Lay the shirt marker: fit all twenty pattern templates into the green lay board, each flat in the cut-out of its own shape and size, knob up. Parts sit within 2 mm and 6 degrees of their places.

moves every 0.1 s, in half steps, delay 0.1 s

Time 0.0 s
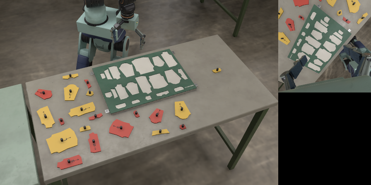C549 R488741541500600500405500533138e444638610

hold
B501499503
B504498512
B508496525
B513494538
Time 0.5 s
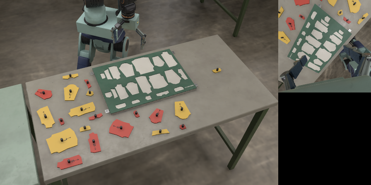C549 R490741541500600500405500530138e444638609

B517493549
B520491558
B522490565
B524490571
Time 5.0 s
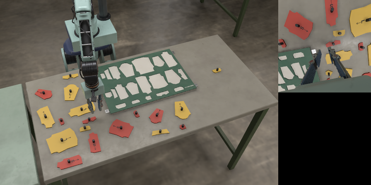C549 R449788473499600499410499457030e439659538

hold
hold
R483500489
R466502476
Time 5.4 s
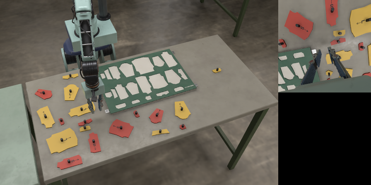C549 R449788473499600499410499457030e439659539

R449508463
R441514457502502499500
R452518466
R471518478
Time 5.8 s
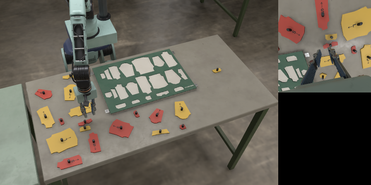C549 R439790467500600500410499457030e434663534

R486512490
hold
hold
hold
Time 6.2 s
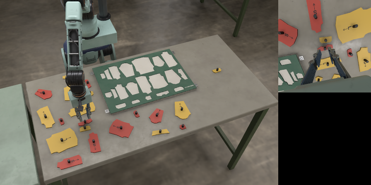C549 R435792464500600500409500458030e432666531

R499510498
R499520496
R499526496
R499524498
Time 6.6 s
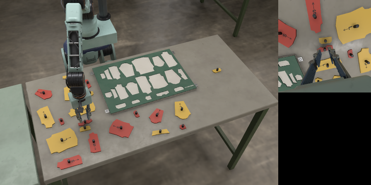C549 R434795463500600500409499458030e432667530

R500520500
R500512500499500498470
hold
hold
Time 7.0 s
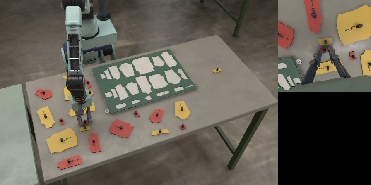C549 R434799463500600500409500458024e432669528

hold
hold
hold
R500498500
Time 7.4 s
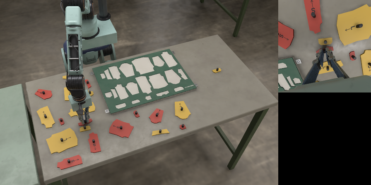C549 R434799463500600500409500458011e432669528

R500480500
R507462502
R533448516
R564446533
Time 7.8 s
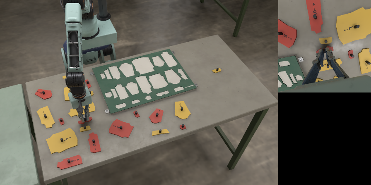C549 R435793463500600499409500458011e432667530

R592460544501502502500
R606482550501504502500
R611496552
R612498554500502500500
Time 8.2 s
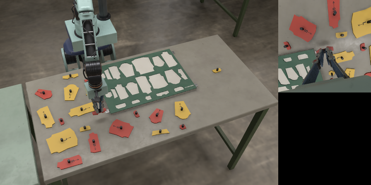C549 R456786473499600499409499459011e441660538

R610500555
R610500553501504497500
R611500552
R610500553
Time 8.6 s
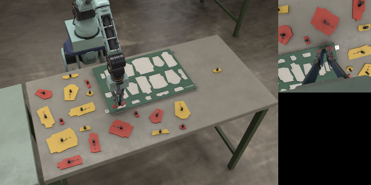C549 R480786484500600499408500461011e452658544

R610500553500502500500
R610500553500504500500
R612500554
R612502554501502497500
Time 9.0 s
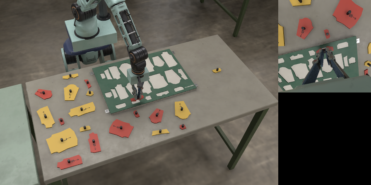C549 R505786495499600499407499463011e464660550

R612502554499504498500
R607504552
R596510545
R578520536501502497500
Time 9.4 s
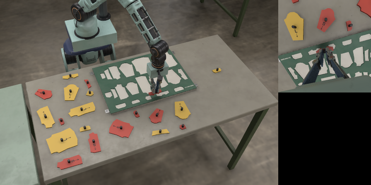C549 R529787507500600499406499465011e476664555

R548528523
R525528512
R508518504
R502506499500500500500
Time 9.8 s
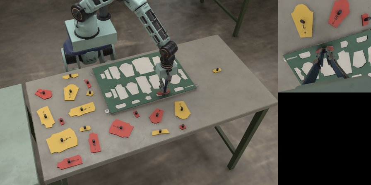C549 R538792511500600499406500466011e483670556

hold
hold
R498502501
R497504503
